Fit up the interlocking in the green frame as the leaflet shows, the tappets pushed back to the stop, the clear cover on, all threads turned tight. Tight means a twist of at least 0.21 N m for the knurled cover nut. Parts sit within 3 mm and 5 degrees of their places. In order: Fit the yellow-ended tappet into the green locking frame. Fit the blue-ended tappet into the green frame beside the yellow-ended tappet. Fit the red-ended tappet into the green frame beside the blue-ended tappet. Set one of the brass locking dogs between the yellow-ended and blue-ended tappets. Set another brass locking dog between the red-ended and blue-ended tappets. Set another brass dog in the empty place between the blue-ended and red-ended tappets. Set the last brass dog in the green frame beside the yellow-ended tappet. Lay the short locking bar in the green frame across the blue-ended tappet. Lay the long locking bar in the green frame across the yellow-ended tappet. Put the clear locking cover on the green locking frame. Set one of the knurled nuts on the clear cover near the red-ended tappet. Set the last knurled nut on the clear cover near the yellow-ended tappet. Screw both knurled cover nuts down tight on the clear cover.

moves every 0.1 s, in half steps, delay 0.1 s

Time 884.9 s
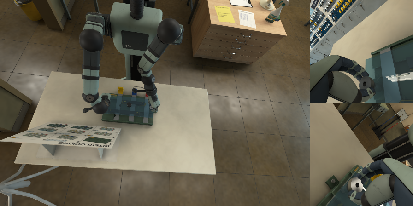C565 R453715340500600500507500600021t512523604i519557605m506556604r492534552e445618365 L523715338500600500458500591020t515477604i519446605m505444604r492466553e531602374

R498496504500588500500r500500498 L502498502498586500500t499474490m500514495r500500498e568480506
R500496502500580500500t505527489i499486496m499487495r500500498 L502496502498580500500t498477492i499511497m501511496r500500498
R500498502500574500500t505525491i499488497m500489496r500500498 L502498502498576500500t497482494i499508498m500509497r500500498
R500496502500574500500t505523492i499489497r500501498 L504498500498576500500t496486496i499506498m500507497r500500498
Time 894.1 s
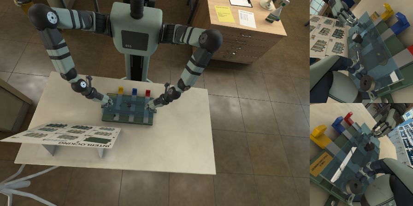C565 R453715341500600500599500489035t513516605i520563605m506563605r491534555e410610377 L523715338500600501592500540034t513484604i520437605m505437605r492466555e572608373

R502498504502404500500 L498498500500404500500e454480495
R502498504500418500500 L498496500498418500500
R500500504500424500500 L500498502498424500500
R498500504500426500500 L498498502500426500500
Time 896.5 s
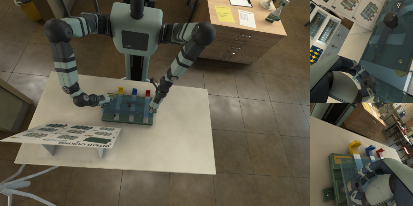C565 R453715341500600500587500550021t511523604i520557605m505556605r491535548e421614369 L523715338501600500552499586021t514479604i520444605m505445604r492465548e563603374

R498498502500612500500t504515496i499491498 L498498500498614500500i499508498
R500498502500616500500t504518494i499489497m500493497 L500498500498618502500t499485496m500504498
R500498502500618500500t504520493m500492497 L500498500500620502500t499481494i499510497m500507497
R500498502500618502500i498489497 L500498500500620500500t500476492i498513496m500509496
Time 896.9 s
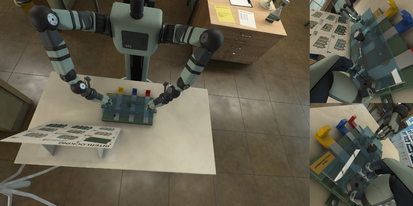C565 R452715341500600501594500465021t512523604i520557605m505556604r491536547e407608380 L523715338500600500599500516022t513478604i520444605m505444605r492464547e570610371

R502498500500612502500 L500498500500614500500t500476491m500510496
R502498500498596500500e548480493 L500498500500596500500t501472489i498517494m500514494
R504498500498584500500 L502498502500584500500m500514495
R504500500500578500500t503519494m500494498 L502498502500578500500t501473490
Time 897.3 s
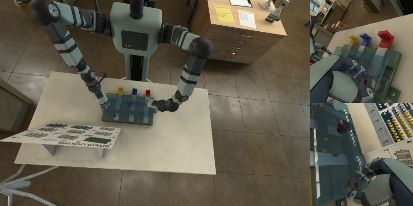C565 R452715341500600501550501414021t513522604i520557605m505555604r491536547e413604380 L523715338500600500586500449021t513477604i520444605m505444605r492464547e561614365

R504500500500576502500 L502498502500576498500t501475491i497515495m499513495
R504500502500574502500 L502498500500574498500t501478493i498512497m499511496
R504500502500576502500t503514496i499493498m500496499e622504493 L502498500500576498500t501485496i498509498m500508498
R504500500500588500500t501505499i500498499m500498499e594518490 L502498500500586500500t500495499i500504499m501503499
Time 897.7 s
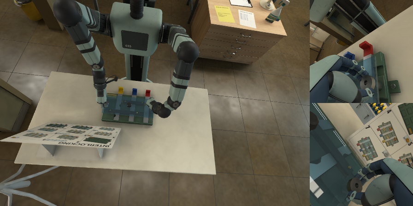C565 R452715341500600501498501400021t512522604i520556605m505555604r491536547e437600378 L523715338500600500546500411021t512477604i520444605m505444605r492464547e547617361

R504500502500596500500t501500500i500501500m500500499 L500498500500594500500t500501500i500501500m501500500
R504500502498574502500t501499500m500501500 L500498500500570498500i501500500
Ri500501500 L502498502500530498500t500501499i500500499m500500499
R504500500500476502500t502499500i500501500m500501500 L504500502500480500500t500501500i500500499m500500499
